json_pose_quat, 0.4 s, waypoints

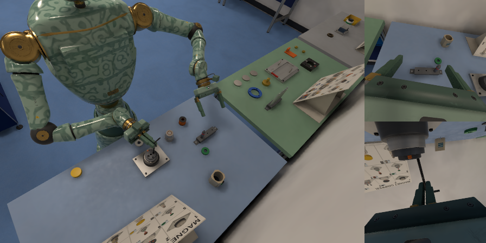R 527 -8 131, 98 22 0, -22 97 -12, 5. L 554 321 160, 82 -12 -57, -15 -99 0, 110. Base. Camera 846 -204 855, -38 42 -82, 63 77 10
{"right": {"position": [0.527, -0.008, 0.131], "rotation": [0.706, -0.120, 0.697, 0.038], "gripper": 0.005}, "left": {"position": [0.554, 0.321, 0.160], "rotation": [0.034, 0.882, -0.067, 0.465], "gripper": 0.110}, "base": [0.000, 0.000, 0.000]}

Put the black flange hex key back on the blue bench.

{"right": {"position": [0.527, -0.010, 0.141], "rotation": [0.702, -0.122, 0.700, 0.036], "gripper": 0.000}, "left": {"position": [0.553, 0.321, 0.160]}}
